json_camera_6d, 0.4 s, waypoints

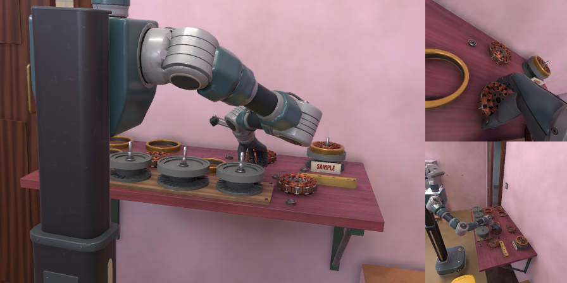R 116 96 1550, -4 97 25, 53 -19 83, 94, tips 15 -5 125, 21 106 124, 4 102 126, -12 99 122, -28 99 105. Base. Camera 478, 4 -97 -24
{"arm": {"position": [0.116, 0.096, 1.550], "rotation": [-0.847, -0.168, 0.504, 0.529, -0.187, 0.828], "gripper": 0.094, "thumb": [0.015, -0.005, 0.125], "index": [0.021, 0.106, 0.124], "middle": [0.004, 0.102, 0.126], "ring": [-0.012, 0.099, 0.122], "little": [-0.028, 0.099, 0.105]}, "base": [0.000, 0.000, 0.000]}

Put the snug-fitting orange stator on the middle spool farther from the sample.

{"arm": {"position": [0.116, 0.085, 1.548], "rotation": [-0.847, -0.168, 0.504, 0.529, -0.185, 0.828], "gripper": 0.080, "thumb": [0.014, 0.028, 0.127], "index": [0.020, 0.087, 0.129], "middle": [0.004, 0.091, 0.126], "ring": [-0.012, 0.094, 0.123], "little": [-0.028, 0.099, 0.105]}, "base": [0.000, 0.000, 0.000]}
